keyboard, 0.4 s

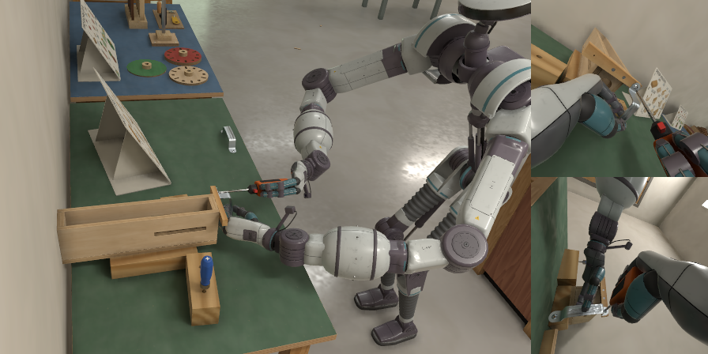R 113 926 1174, -94 10 -33, 24 -49 -84, 36, tips 19 29 152, 29 84 155, 6 86 154. L 21 989 1137, -31 26 92, 95 0 32, 2, tips 22 -45 153, 30 -67 155, 5 -66 154. Base. Camera 1888, 8 60 80, 99 -13 0

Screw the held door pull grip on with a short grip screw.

R> d11 r1 w2 x15 L> x2
